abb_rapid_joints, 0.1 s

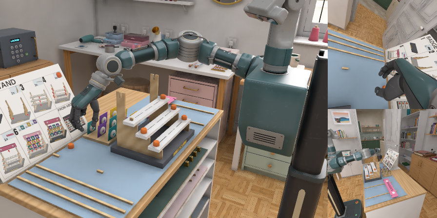R joints 103 2 -107 65 114 -46 -9, 603 201 129, -2 -2 -100, 42 91 -2, 31, tips 15 24 125, 24 69 125, 7 70 125, -10 40 66, -21 40 59. Torso joints 621. Base. Camera -57 938 624, 41 -82 -40, -89 -46 4
MoveAbsJ [102.6,2.2,-106.6,64.6,114.0,-45.9,-8.7], vmax, fine, tool0;
g_MoveTo 31.2;
Set_thumb [15.2,23.6,124.9];
Set_index [23.6,69.5,125.1];
Set_middle [6.5,70.0,125.4];
Set_ring [-9.9,39.8,66.2];
Set_little [-21.5,39.5,59.0];
Set_torso [621.0];
Set_base [0.0,0.0,0.0];

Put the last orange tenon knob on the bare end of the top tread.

MoveAbsJ [100.5,-1.4,-110.2,56.8,111.5,-43.1,-2.1], vmax, fine, tool0;
g_MoveTo 31.5;
Set_thumb [15.0,23.6,124.9];
Set_middle [6.6,70.2,125.4];
Set_little [-21.3,39.5,58.7];
Set_base [0.0,-0.1,0.0];
